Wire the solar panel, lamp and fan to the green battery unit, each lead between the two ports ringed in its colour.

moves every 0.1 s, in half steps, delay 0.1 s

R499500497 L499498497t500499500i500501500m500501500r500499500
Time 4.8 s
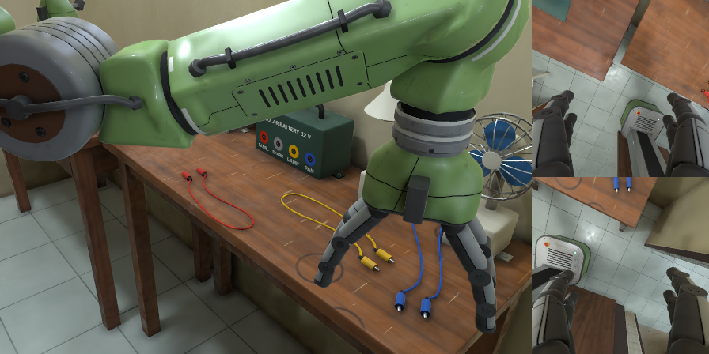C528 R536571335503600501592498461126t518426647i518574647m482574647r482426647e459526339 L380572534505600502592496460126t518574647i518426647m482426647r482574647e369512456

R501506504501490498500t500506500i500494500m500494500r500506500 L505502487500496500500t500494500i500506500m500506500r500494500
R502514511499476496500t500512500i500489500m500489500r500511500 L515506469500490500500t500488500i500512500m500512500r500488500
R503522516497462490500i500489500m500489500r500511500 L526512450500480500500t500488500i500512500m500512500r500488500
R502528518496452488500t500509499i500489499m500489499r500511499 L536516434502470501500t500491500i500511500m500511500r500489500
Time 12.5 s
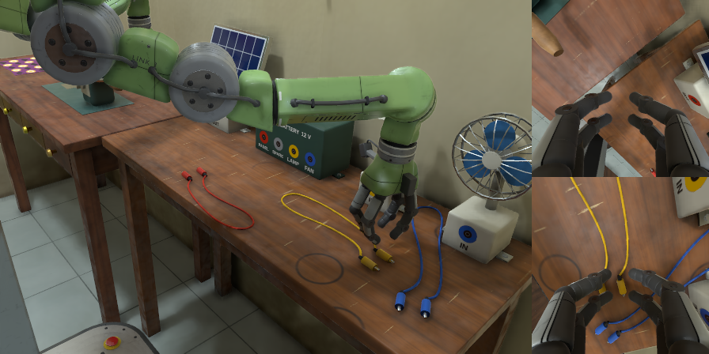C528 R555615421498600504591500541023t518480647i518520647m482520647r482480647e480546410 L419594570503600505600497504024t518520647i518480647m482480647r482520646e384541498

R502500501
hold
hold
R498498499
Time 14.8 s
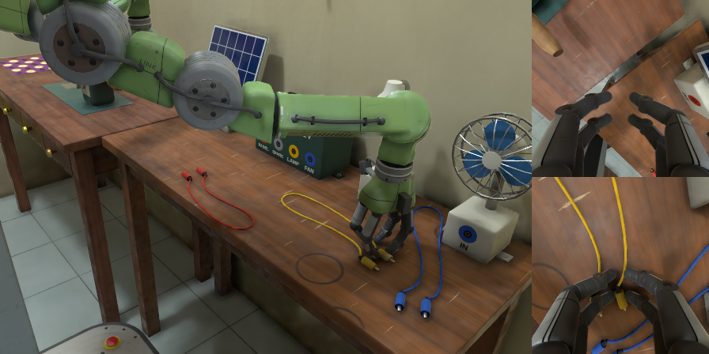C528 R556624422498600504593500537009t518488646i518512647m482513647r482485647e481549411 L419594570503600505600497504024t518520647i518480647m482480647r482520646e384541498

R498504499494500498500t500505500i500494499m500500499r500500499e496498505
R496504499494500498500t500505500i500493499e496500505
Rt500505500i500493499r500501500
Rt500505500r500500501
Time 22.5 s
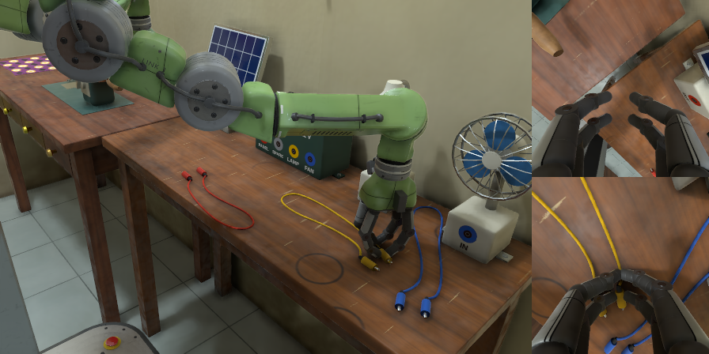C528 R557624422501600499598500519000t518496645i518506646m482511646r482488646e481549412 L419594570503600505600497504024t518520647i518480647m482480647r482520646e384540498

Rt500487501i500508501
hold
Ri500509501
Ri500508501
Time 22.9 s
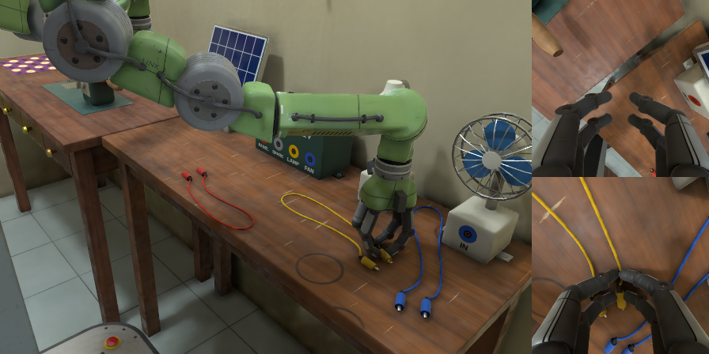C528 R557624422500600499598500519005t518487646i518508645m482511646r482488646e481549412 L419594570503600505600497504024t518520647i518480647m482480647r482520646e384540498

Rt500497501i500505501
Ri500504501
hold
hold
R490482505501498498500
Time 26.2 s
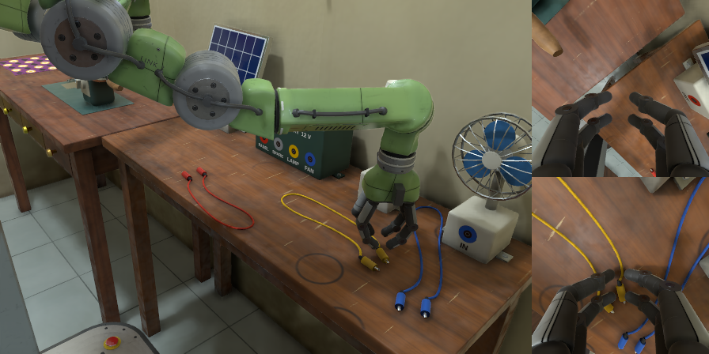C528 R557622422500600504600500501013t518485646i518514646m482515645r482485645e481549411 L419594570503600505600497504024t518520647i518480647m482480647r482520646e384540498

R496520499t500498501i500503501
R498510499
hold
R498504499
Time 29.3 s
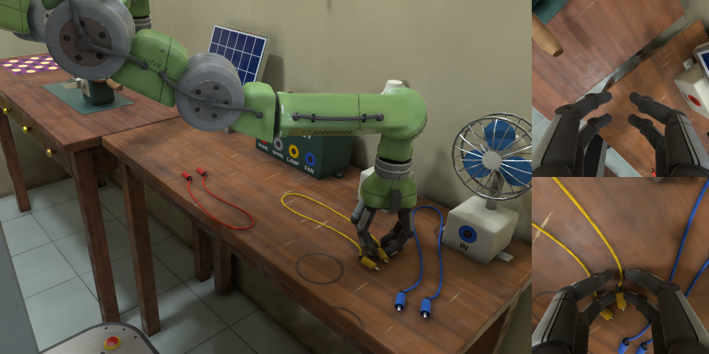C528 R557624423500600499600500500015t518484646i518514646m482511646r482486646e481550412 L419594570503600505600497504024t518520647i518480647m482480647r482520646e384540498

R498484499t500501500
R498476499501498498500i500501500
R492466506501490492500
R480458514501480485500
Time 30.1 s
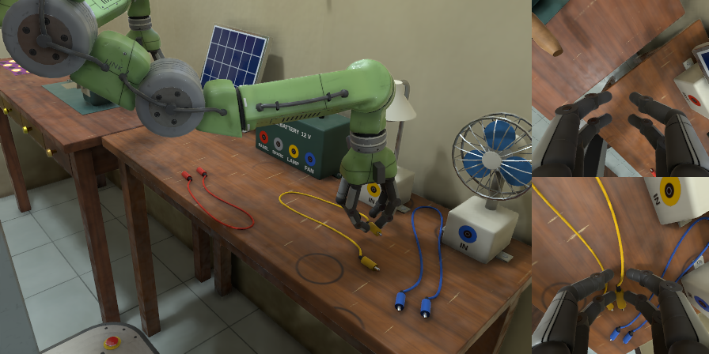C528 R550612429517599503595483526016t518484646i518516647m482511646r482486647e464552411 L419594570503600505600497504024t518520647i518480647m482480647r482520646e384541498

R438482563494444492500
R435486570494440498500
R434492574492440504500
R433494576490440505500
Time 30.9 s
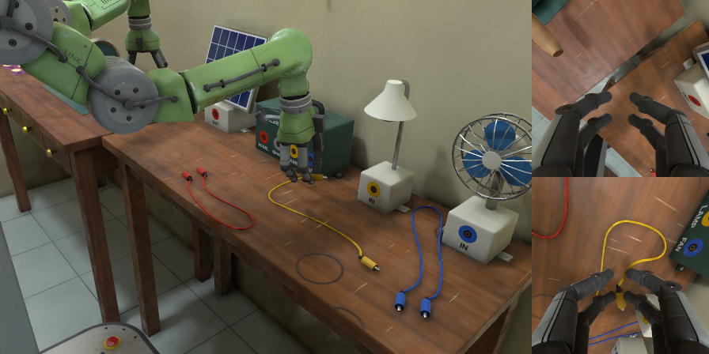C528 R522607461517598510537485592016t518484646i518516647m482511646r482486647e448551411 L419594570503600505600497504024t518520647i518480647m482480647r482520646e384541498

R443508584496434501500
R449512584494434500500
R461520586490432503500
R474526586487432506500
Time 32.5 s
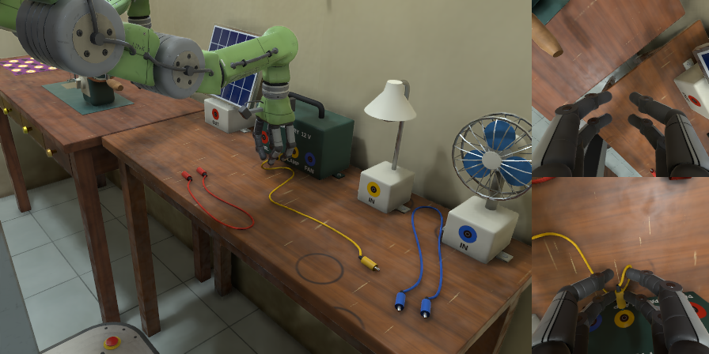C528 R509615497501600500444501583016t518484646i518516647m482511646r482486647e463546436 L419594571503600505600497504024t518520647i518480647m482480647r482520646e384541498

R511500506
R509500505
R507498505
R505498504
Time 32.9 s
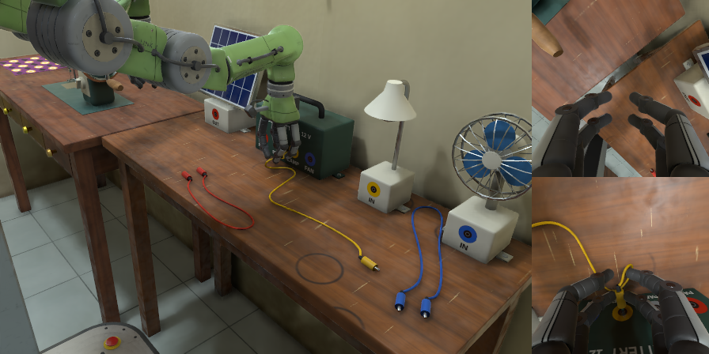C528 R511615499501600499443501582016t518484646i518516647m482511646r482486647e464545438 L419594571503600505600497504024t518520647i518480647m482480647r482520646e384541498

R502498501
hold
hold
hold
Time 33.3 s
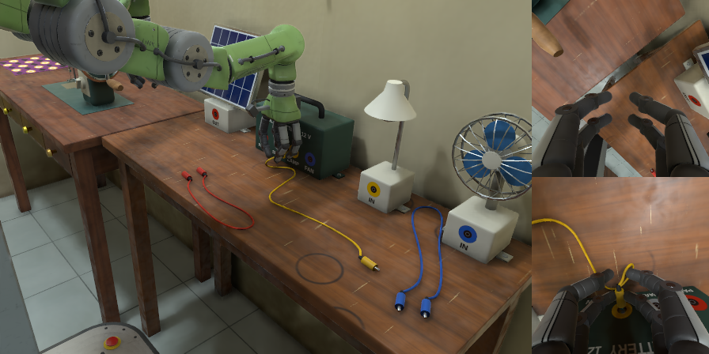C528 R512615499500600499443501582016t518484646i518516647m482511646r482486647e465545438 L419594570503600505600497504024t518520647i518480647m482480647r482520646e384541498

R502498501
R504498501
hold
hold
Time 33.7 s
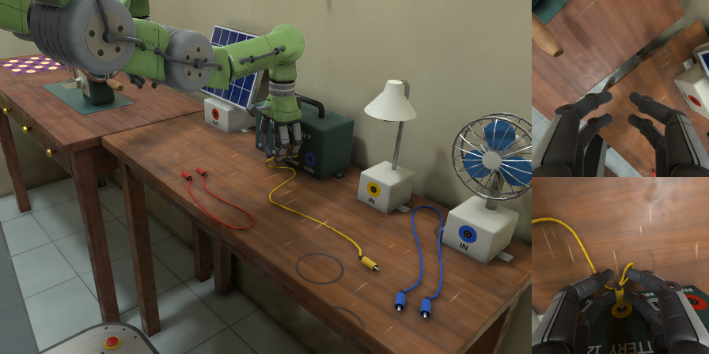C528 R512615499500600499443501582016t518484646i518516647m482511646r482487647e465545439 L419594570503600505600497504024t518520647i518480647m482480647r482520646e384541498

hold
Rm500486494r500514494
hold
hold
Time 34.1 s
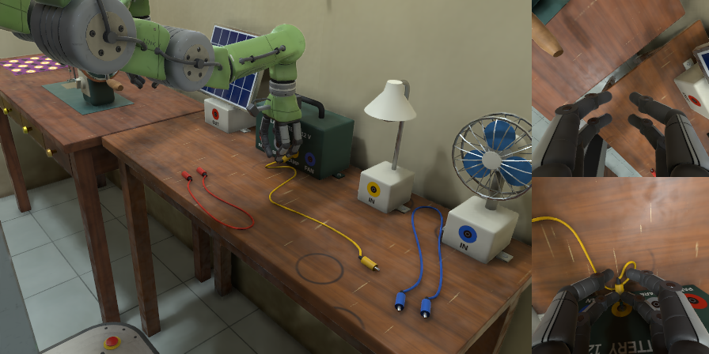C528 R512615500501600500443501582016t518484646i518516647m482505644r482493644e465544439 L419594571503600505600497504024t518520647i518480647m482480647r482520646e384541498

Rm500492496
hold
hold
hold
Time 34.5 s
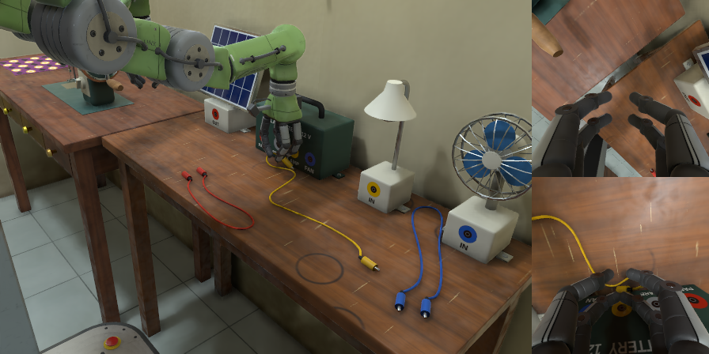C528 R512615500501600500443501582016t518484646i518516647m482505644r482493644e465545439 L419594571503600505600497504024t518520647i518480647m482480647r482520646e384541498

hold
hold
hold
hold
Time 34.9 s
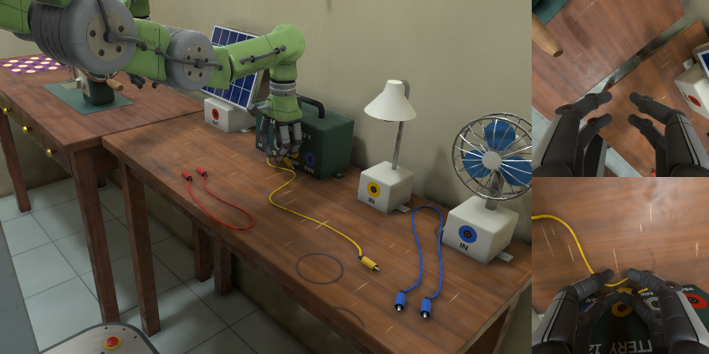C528 R512615500501600500443501582016t518484646i518516647m482505644r482493644e465545439 L419594571503600505600497504024t518520647i518480647m482480647r482520646e384541498

R499498497
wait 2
R487502506502494501500t500502500i500497500m500503503r500498502
R475506517502486501500t500504500i500495500m500501503r500500502
R470516524502484501500t500504500r500500502
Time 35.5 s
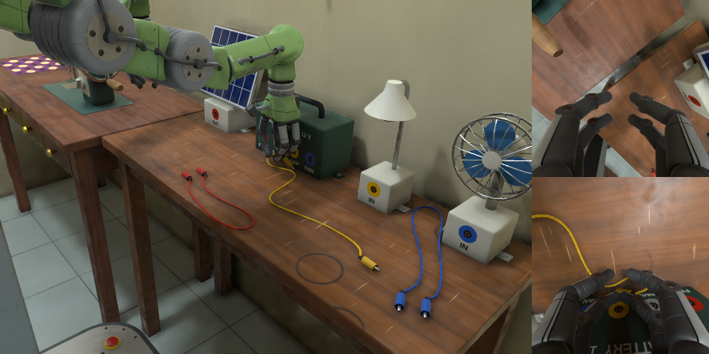C528 R510616501500600500439500579013t518486646i518514647m482507646r482492646e464545439 L419594570503600505600497504024t518520647i518480647m482480647r482520646e384541498

R474522527502486501500t500504500i500495500m500497501r500503501
R483516517t500504500i500495500m500497500r500504500
Rt500504500i500495500r500504500
Rt500504500i500495500
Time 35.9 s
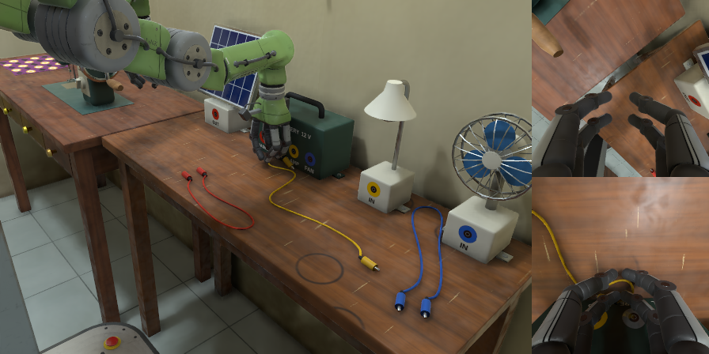C528 R506619506500600501434499575002t518491646i518509647m482506648r482493647e464545441 L419594571503600505600497504024t518520647i518480647m482480647r482520646e384541498

Rt500504500i500495500
Rt500501500i500498499m500496498r500504498
Rt500507497i500489495m500487494r500514494
R500506500t500510495i500484492m500483491r500518491
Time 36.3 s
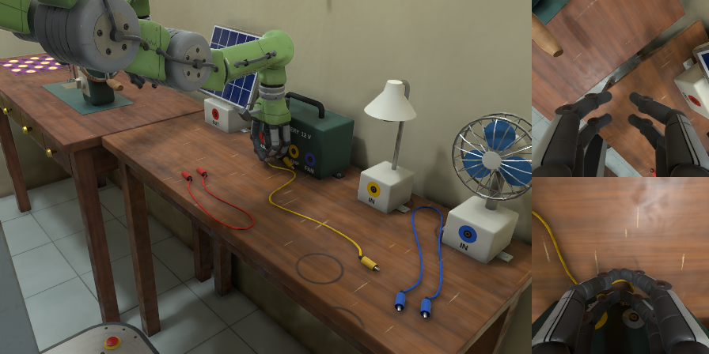C528 R506619505500600501434499575000t518493647i518506647m482506648r482493647e464546441 L419594570503600505600497504024t518520647i518480647m482480647r482520646e384541498

R499520502t500503499i500495498m500493497r500508497
R497526501r500506497
R498520499t500503499m500491497r500507497
R496512494t500512494i500483491m500478489r500520490
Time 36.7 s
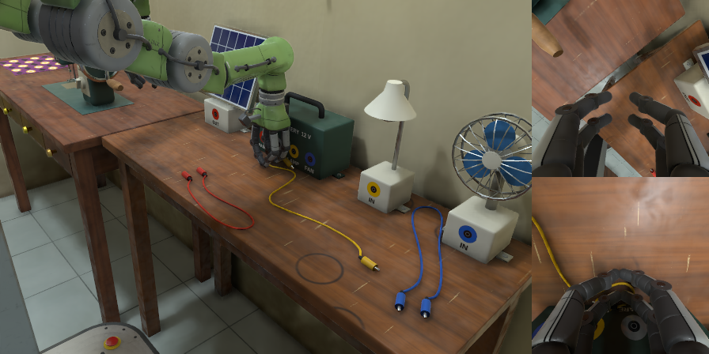C528 R506623506500600501434499575000t518493647i518505646m482506647r482494647e464546442 L419594571503600505600497504024t518520647i518480647m482480647r482520646e384541498

R486504491t500521487i500470480m500466478r500533479
R473500486499500502500t500525484i500465475m500461472r500539473
R457500483497500503500r500538473
R442500484497500503500
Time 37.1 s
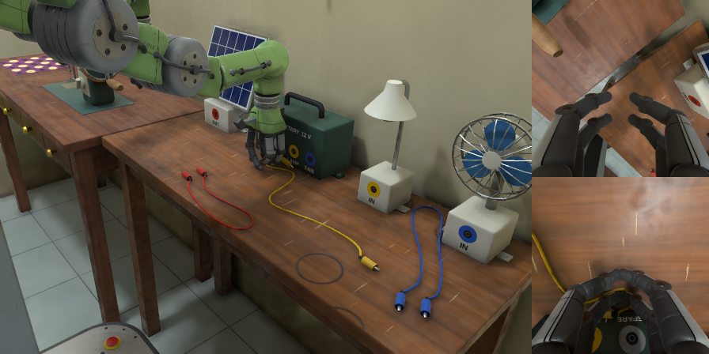C528 R500624504499600500434499575000t518495645i518504646m482504647r482495647e461548439 L419594570503600505600497504024t518520647i518480647m482480647r482520646e384541498

R430500488
R422500498
R419500507
R423500515
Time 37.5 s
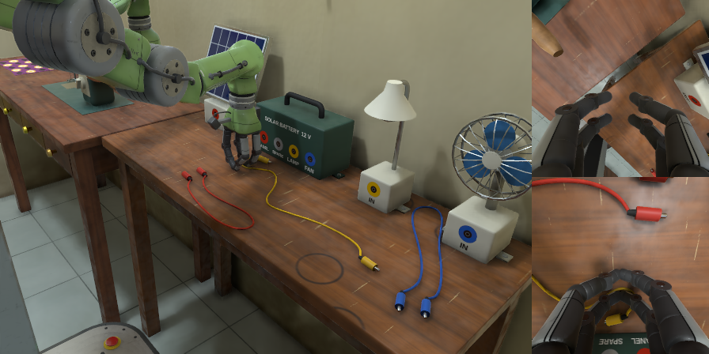C528 R486624503499600499434500576000t518495645i518504646m482504647r482495647e455550435 L419594570503600505600497504024t518520647i518480647m482480647r482520646e384541498

R429500520
R441500522499500502500
R456500516
R475494510
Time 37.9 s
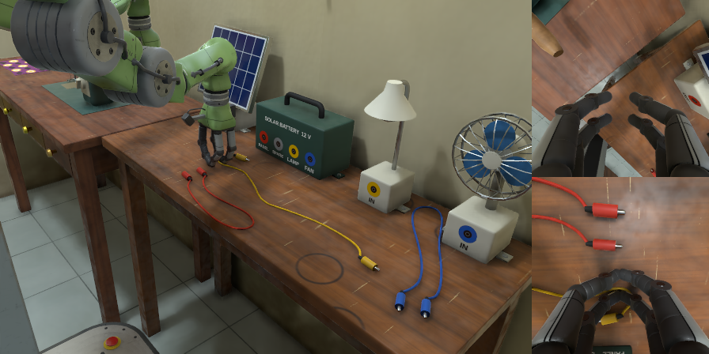C528 R471624508498600499435500576000t518495645i518504646m482504647r482495647e449551436 L419594571503600505600497504024t518520647i518480647m482480647r482520646e384541498

R495484502
R507466498
R512452496503500497500
R510456497504500495500
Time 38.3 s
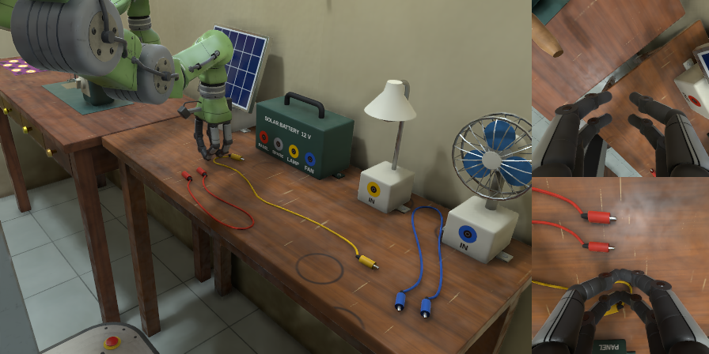C528 R471618509499600500435499576000t518495645i518504646m482504647r482495647e449550435 L419594571503600505600497504024t518520647i518480647m482480647r482520646e384541498

hold
Rt500523485i500466476m500464473r500536473
Rt500517490i500474483m500472481r500529481
R501498498t500510494i500483490m500481488r500520488
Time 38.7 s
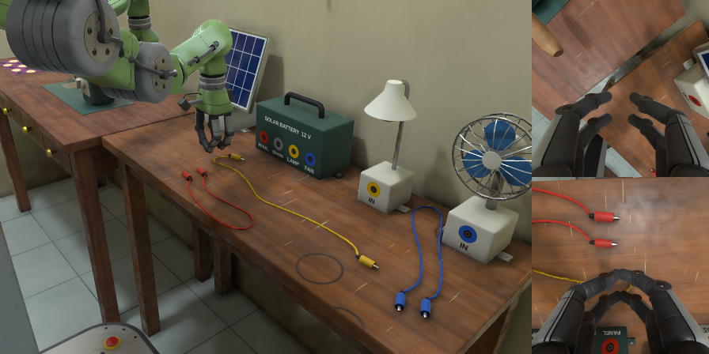C528 R472615509500600500435500576000t518495645i518504646m482504647r482495647e449549435 L419594571503600505600497504024t518520647i518480647m482480647r482520646e384541498

R505494504500510500500t500507495i500486492m500485490r500516490
R516490516501528503500t500497498i500499497m500498495r500502495
R521490524501548503500t500487500i500514501m500513499r500487499
R521492524499564502500t500483501i500520502m500519501r500481501
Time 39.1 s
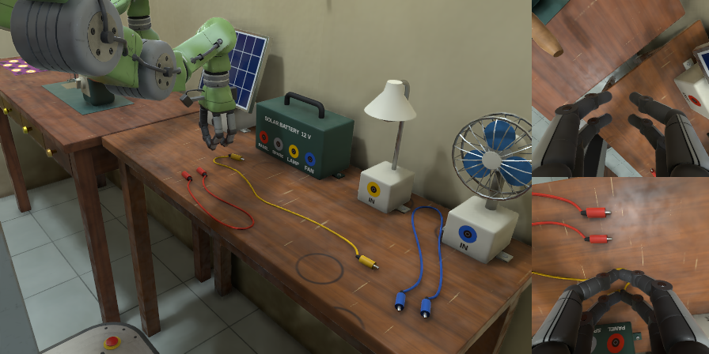C528 R474614511499600501446499584000t518492645i518504644m482506645r482494645e450549437 L419594570503600505600497504024t518520647i518480647m482480647r482520646e384541498

R516494521499572504500t500487502i500518503m500517502
R514500515501576504500t500494501i500509501m500510501r500490501
R509504510501568503500t500500501m500502501r500497501
R505506504499552502500r500501500
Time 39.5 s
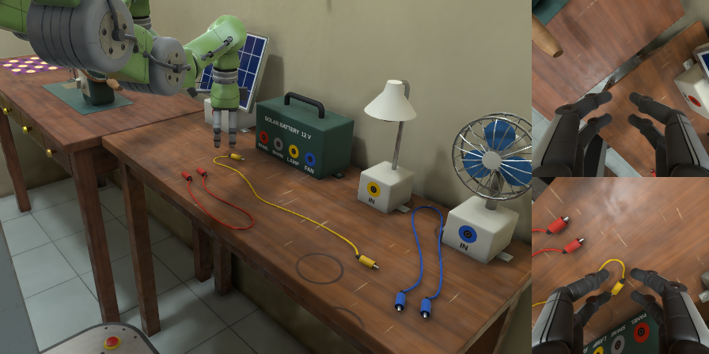C528 R478614516497600501498499600029t518477646i518522647m482523646r482477646e453549442 L419594571503600505600497504024t518520647i518480647m482480647r482520646e384541498

R503504499499532502500i500499500
R501502498t500501500m500498500
Rt500501500r500501500
R499498497500500500500i500499500r500501500
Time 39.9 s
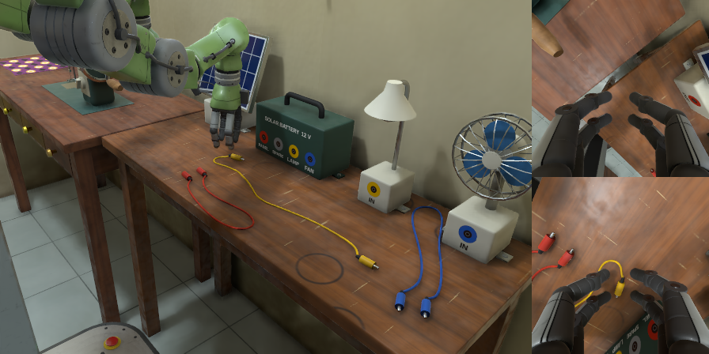C528 R478615516496600501518500598027t518479647i518521647m482521647r482478646e454549443 L419594571503600505600497504024t518520647i518480647m482480647r482520646e384541498

Rt500501500
Rr500501500
R501508498t500504500i500496500m500496500r500504501
R504526499502504501500t500506498i500491497m500490497r500508498
R505536498502506501500t500502500i500498500m500497500r500501500
R501536496t500504499i500494498m500493498r500506498
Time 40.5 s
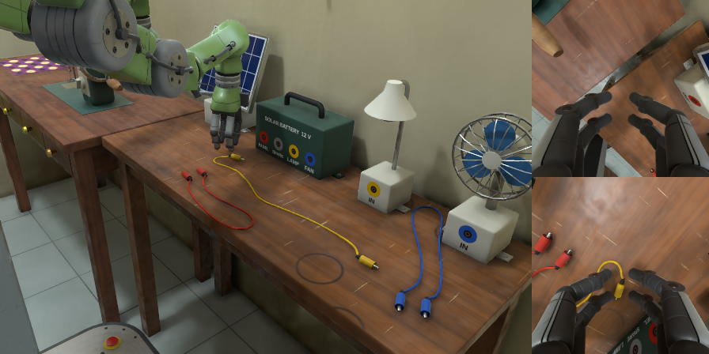C528 R479618517496600501520500598017t518483646i518516646m482516646r482483646e454551443 L419594571503600505600497504024t518520647i518480647m482480647r482520646e384541498

R501528498t500511496i500485494m500485494r500515494
R501520498500500500500t500502499i500497499m500497499r500503499
R499512497t500496501i500505502m500506502r500496502
Rm500509503r500493503
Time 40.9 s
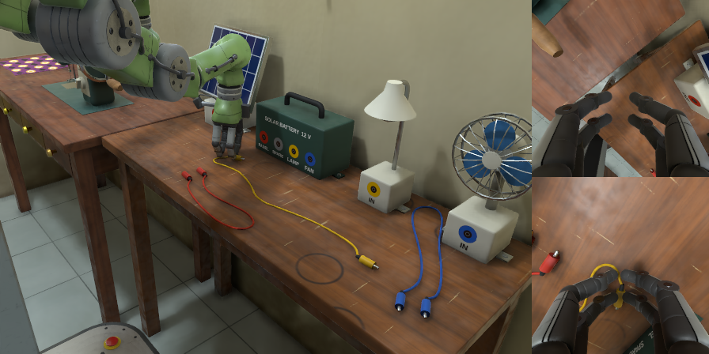C528 R479624517496600501521499598001t518490644i518507642m482510644r482489644e455552444 L419594571503600505600497504024t518520647i518480647m482480647r482520646e384541498

Rt500496502m500508503r500494503
hold
Rm500505502r500495502
Rt500502500i500498500m500501501r500500501
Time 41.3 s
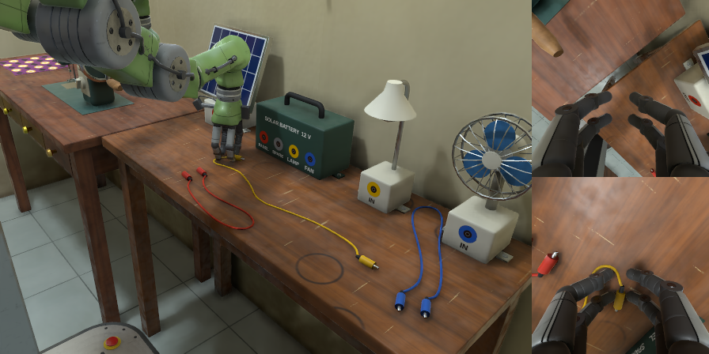C528 R479624517496600501521500598018t518483646i518517646m482516646r482484646e455552444 L419594571503600505600497504024t518520647i518480647m482480647r482520646e384541498

Rt500505500i500496501m500496501r500503501
Ri500496500m500496500r500504500
Rt500505500i500495500m500495500r500505500
Rt500505500i500494500m500494500r500506500
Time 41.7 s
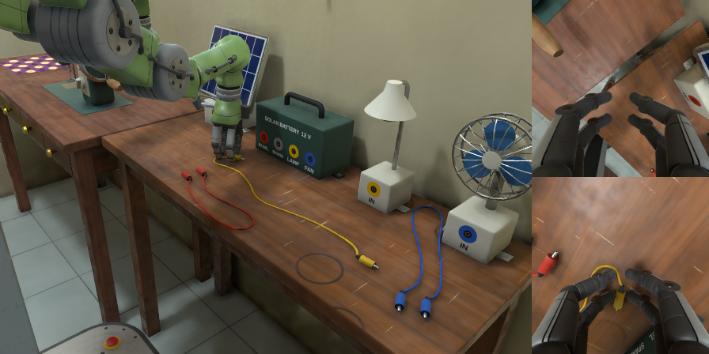C528 R479624517496600501521499598011t518487647i518514647m482515647r482485647e454552444 L419594571503600505600497504024t518520647i518480647m482480647r482520646e384541498

Rt500505500m500499500r500501500
Rt500505500i500495500
Rt500505500i500494500r500500499
Rt500503498i500494497m500491497r500508497
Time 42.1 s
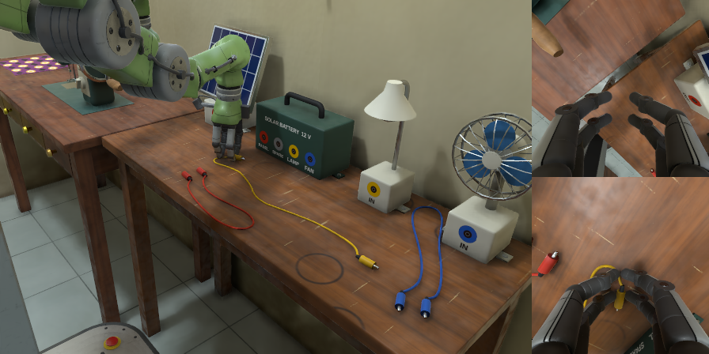C528 R479624517496600501521499598000t518493647i518508647m482514647r482486647e454552444 L419594571503600505600497504024t518520647i518480647m482480647r482520646e384541498

R499504496499500497500t500508496i500487494m500483494r500516494
R499506497498500493500t500513493i500480489m500475490r500524490
R499504497498500493500t500514493i500480489m500475489r500524489
R499504496498500493500
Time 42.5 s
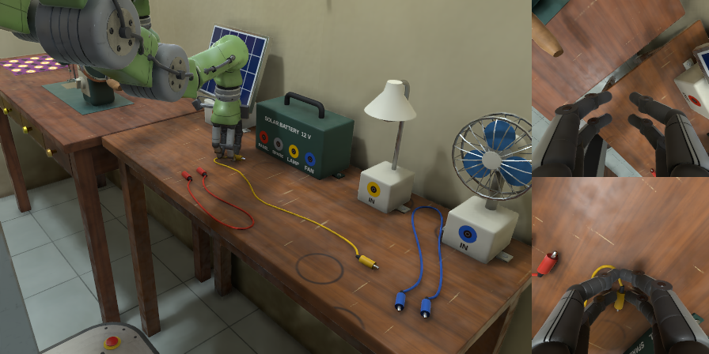C528 R479624517499600501521500598000t519494646i518505646m482512647r482488646e454552444 L419594571503600505600497504024t518520647i518480647m482480647r482520646e384541498

hold
hold
Rt500496500i500503499
Rt500493500i500504500m500485494r500514494
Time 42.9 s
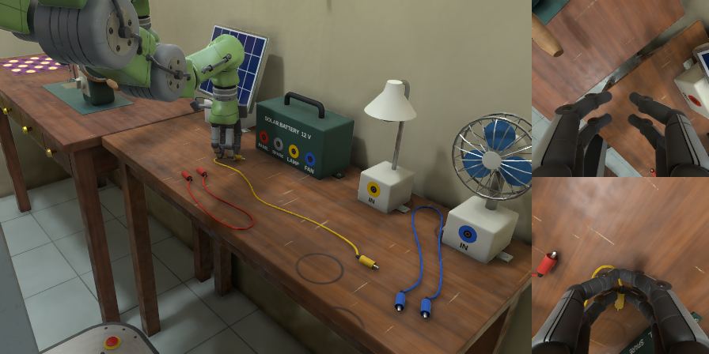C528 R479624517501600500521500598000t519494646i518504646m482512647r482488646e453552444 L419594570503600505600497504024t518520647i518480647m482480647r482520646e384541498

Rt500492501
R499504496500500500500t500492502i500505501r500515494
Ri500505501
Ri500505501
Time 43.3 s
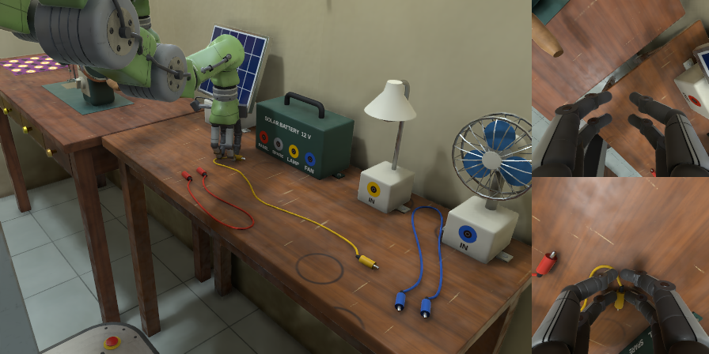C528 R479624517501600500521500598004t519489645i518508646m482512647r482488647e453552444 L419594571503600505600497504024t518520647i518480647m482480647r482520646e384541498

Ri500505501m500491497r500510497
hold
hold
R499500496
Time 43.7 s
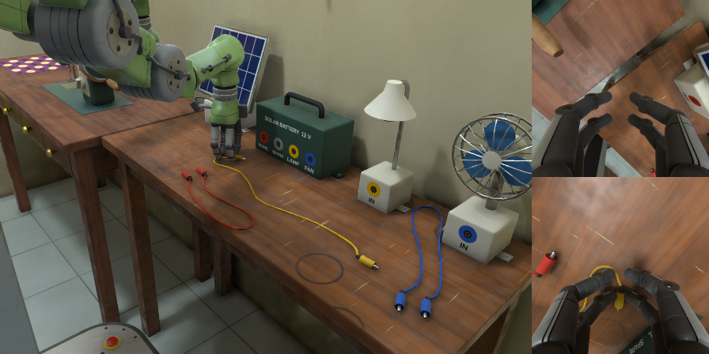C528 R479624517502600500521500598013t519485647i518514647m482512647r482487647e453552444 L419594571503600505600497504024t518520647i518480647m482480647r482520646e384541498

R499494496
R499486497
R501478498502498501500i500501500
R503468491507492498500m500493498r500507498
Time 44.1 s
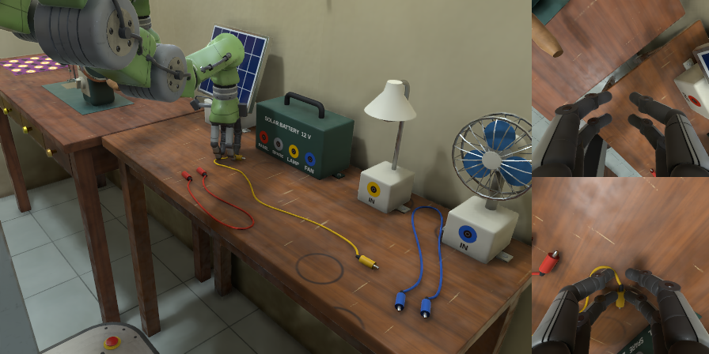C528 R479622517501600500521500598015t519484647i518515647m482508646r482492646e453552443 L419594571503600505600497504024t518520647i518480647m482480647r482520646e384541498

R509458482515484495500m500496499r500504499
R522456463523466489500
R525466458522462486500m500496498r500504498e484510426 Le501502503
R515484476512478491500
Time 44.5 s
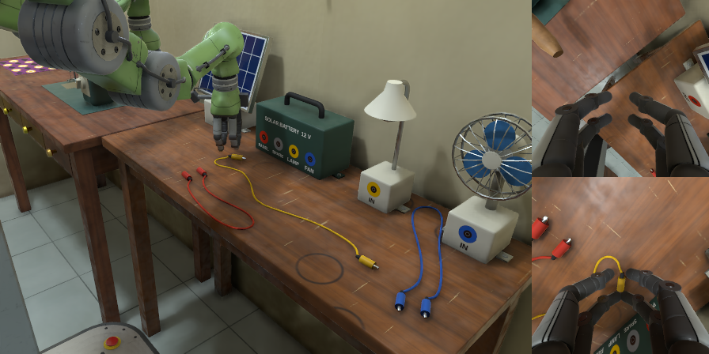C528 R482614512506599514502486599016t519484647i518516647m482507646r482494646e450554429 L419594571503600505600497504024t518520647i518480647m482480647r482520646e384541498

hold
hold
hold
hold
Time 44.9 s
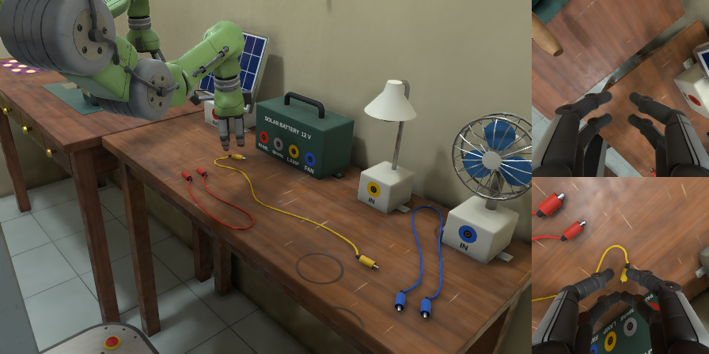C528 R484613510507598517496484599016t519484647i518516647m482507646r482494645e450554429 L419594571503600505600497504024t518520647i518480647m482480647r482520646e384541498

hold
R488496511497510503500t500499500i500501500m500510501r500489502
R479496524493522508500t500496500i500504500m500513501r500486502
R479500531487534512500r500487501
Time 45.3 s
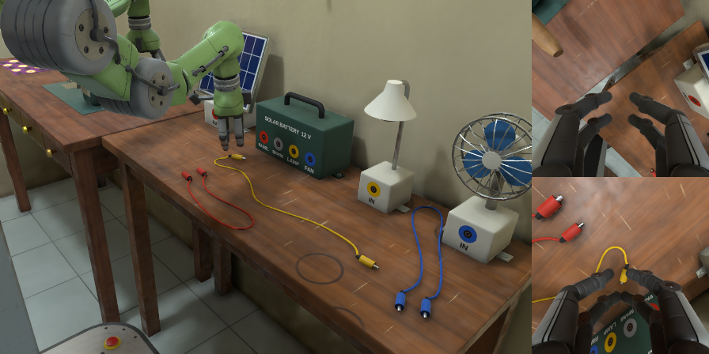C528 R482613512506599515502485599016t519484647i518516647m482510646r482491646e450553433 L419594570503600505600497504024t518520647i518480647m482480647r482520646e384541498

R482506528484540516500
R487506519485536514500
R494508506488526509500
R498504499494514504500
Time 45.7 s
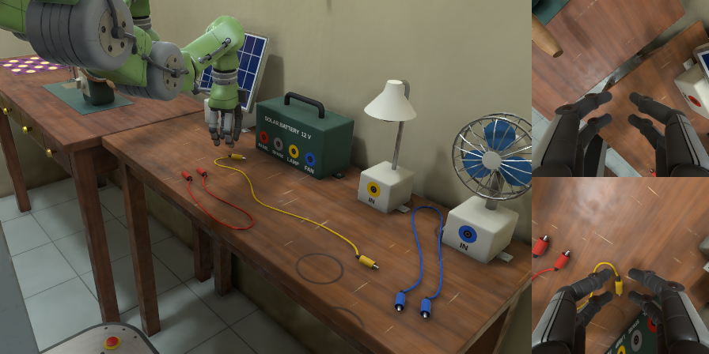C528 R478614517500600503527497596023t519481647i518519647m482519647r482481646e453550442 L419595571503600505600497504024t518520647i518480647m482480647r482520646e384541498

hold
hold
R499498497
R501500498t500498500i500502500m500502500r500498500
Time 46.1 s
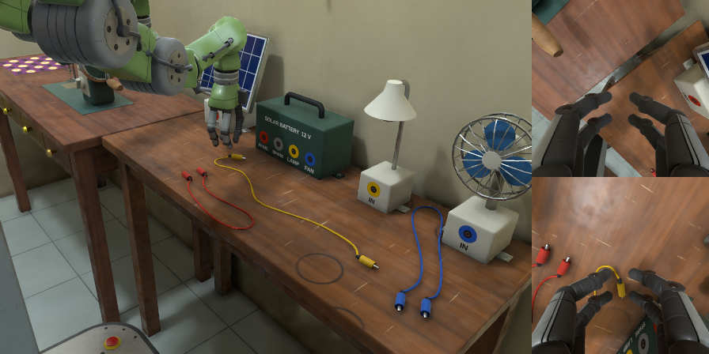C528 R478615517498600501533500594023t519480647i518520647m482520647r482480646e454549444 L419594570503600505600497504024t518520647i518480647m482480647r482520646e384541498

R503508497502492501500t500497500i500503500m500503500r500497500
R506516494502484501500m500503500
R507520492500480500500
R507522492500482500500
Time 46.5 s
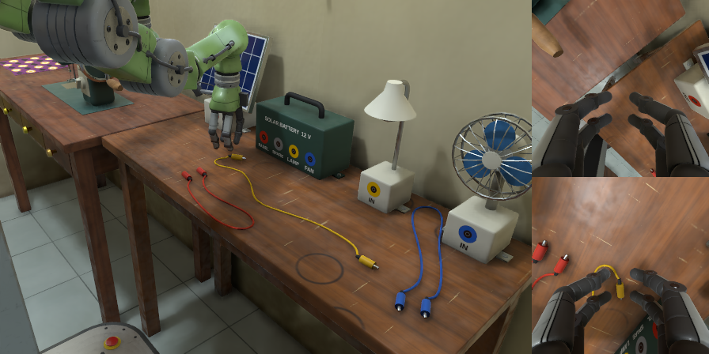C528 R479617517497600501525500597029t519478647i518522647m482522647r482478647e454550444 L419594571503600505600497504024t518520647i518480647m482480647r482520646e384541498

R504526495500490500500
R501528496
R499524497
R499516497
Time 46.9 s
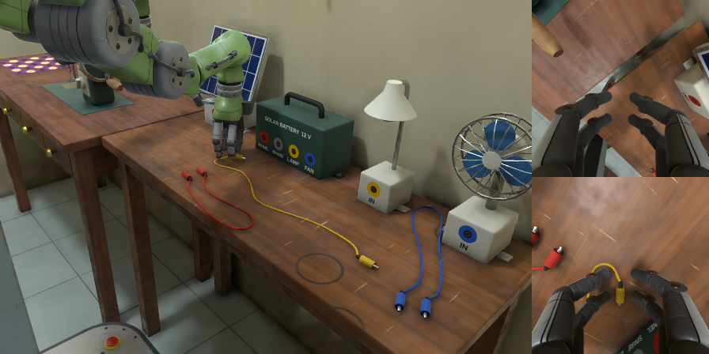C528 R480623516497600500519500598029t519478647i518522647m482523647r482477647e455551444 L419594571503600505600497504024t518520647i518480647m482480647r482520646e384541498

R499508497
hold
hold
hold
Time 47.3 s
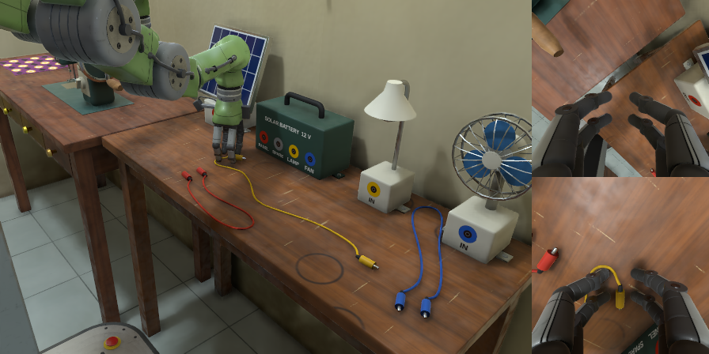C528 R480624516498600501519500598029t519478647i518522647m482522646r482477646e455551444 L419594570503600505600497504024t518520647i518480647m482480647r482520646e384541498

Rm500497501r500503501
hold
Rr500504501
hold
Rm500499500r500502500
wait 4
R499500496
R499494496
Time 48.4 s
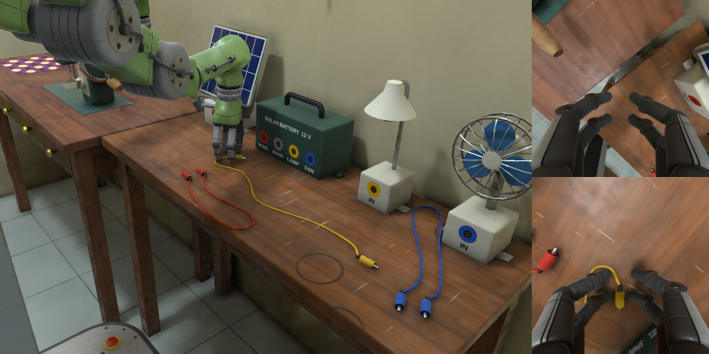C528 R480624516498600501519500598029t519478647i518522647m482521647r482478647e454551444 L419594571503600505600497504024t518520647i518480647m482480647r482520646e384541498

R501486498502498501500m500499500
R501476498
R504466489508492496500
R504474489508492494500
